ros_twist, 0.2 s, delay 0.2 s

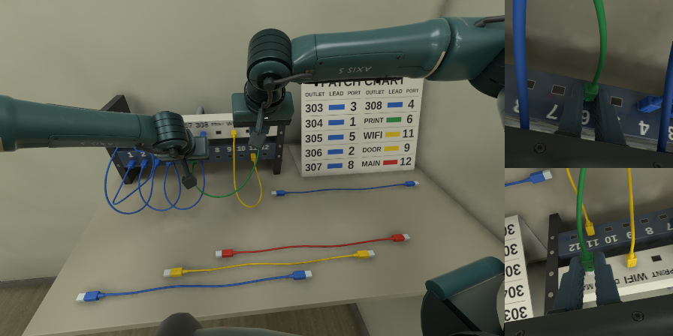R 517 -165 198, 51 -10 -85, 20 98 0, 13. L 612 -8 95, 63 -14 -76, 21 98 0, 13. Base. Head -17 39. Camera 112 -26 445, 74 -23 -63, -30 -95 0

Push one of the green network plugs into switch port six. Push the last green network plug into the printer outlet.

right_twist: {linear: {x: 0.000, y: 0.000, z: 0.000}, angular: {x: 0.00, y: 0.00, z: 0.00}}
right_gripper: {position: 0.007}
left_twist: {linear: {x: 0.000, y: -0.003, z: 0.003}, angular: {x: 0.00, y: 0.00, z: 0.00}}
left_gripper: {position: 0.023}
cmd_vel: {linear: {x: 0.000, y: 0.000}, angular: {z: 0.00}}
head: {pan: 0.00, tilt: 0.00}
